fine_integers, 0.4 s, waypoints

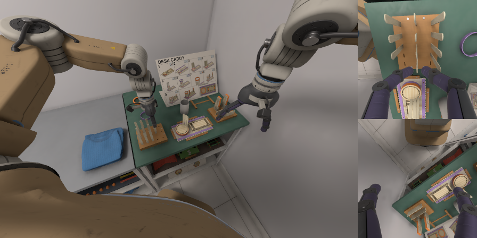R 398 -93 267, 0 0 -100, 0 100 0, 126, tips 0 -74 146, 0 74 147. L 400 264 121, 1 -1 -100, 75 66 0, 13, tips 0 15 146, 0 -15 147. Base. Head 19 50. Camera 93 27 588, 61 20 -77, 32 -95 0
39847,-9274,26720,-2,-31391,44,12610,0,-7441,14611,0,7366,14673,39986,26404,12116,12898,28544,-90,1340,0,1526,14560,0,-1474,14665,0,0,0,3264,8723

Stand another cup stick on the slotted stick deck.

39861,-9355,26712,0,-31397,39,12610,0,-7436,14613,0,7361,14675,39881,26472,11416,12879,28627,-104,1384,0,1611,14577,0,-1491,14665,-14,17,3,3277,8725
